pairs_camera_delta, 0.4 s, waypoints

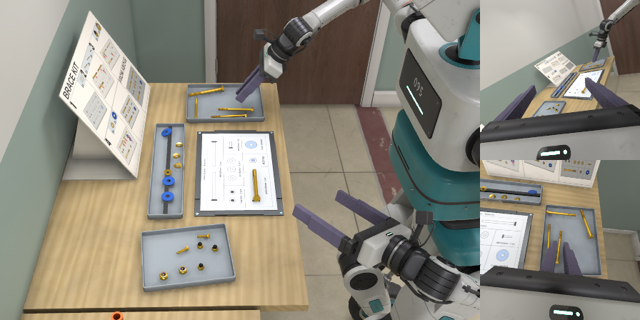R 3 -191 1663, -59 59 55, 3 -66 75, 17. L 162 88 1122, -68 -44 59, 70 -15 69, 128. Camera 1017, 2 -75 -66

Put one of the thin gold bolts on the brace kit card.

R: position x=-12 y=+30 z=+26 rotation rx=+0.0 ry=+0.1 rz=+0.0 | L: position x=+0 y=+0 z=+0
